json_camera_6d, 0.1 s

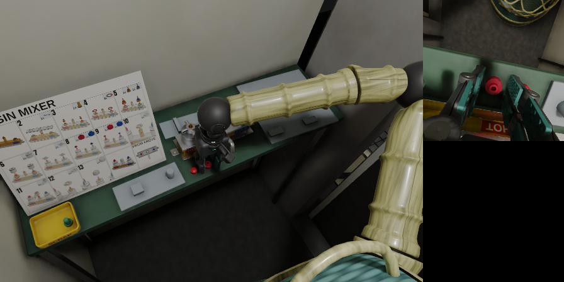R -11 63 923, -9 54 83, -92 28 -28, 37. Base. Camera 832, 8 -54 -84
{"arm": {"position": [-0.011, 0.063, 0.923], "rotation": [0.390, 0.790, -0.474, -0.917, 0.285, -0.280], "gripper": 0.037}, "base": [0.000, 0.000, 0.000]}

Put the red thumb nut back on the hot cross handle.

{"arm": {"position": [-0.012, 0.066, 0.925], "rotation": [0.390, 0.790, -0.473, -0.917, 0.285, -0.280], "gripper": 0.037}, "base": [0.000, 0.000, 0.000]}
